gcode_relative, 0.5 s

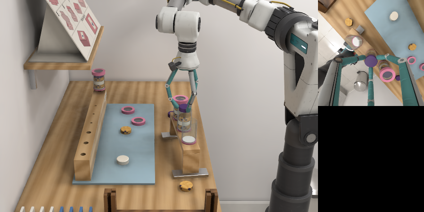R 381 -130 196, 0 0 -100, 23 -97 0, 39, tips 0 -26 200, 22 13 199, -23 13 199. Base. Camera 684 1235 868, -14 -89 -43, -99 15 1

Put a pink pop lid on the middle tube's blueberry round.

G91 G1 X0.0 Y0.0 Z0.0 A0.0 B0.0 C0.0 S49.0
M100 (thumb) 0.0 -4.5 0.1
M100 (index) 3.7 1.6 0.0
M100 (middle) -3.9 2.0 0.1
